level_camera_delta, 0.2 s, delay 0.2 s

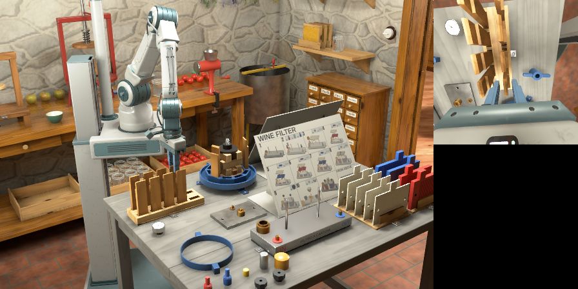R -173 741 1655, -1 100 1, -54 -1 84, 26. Base. Camera 882, -1 37 93, 100 2 0

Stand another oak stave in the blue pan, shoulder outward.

R500506500500501500474 B500500500
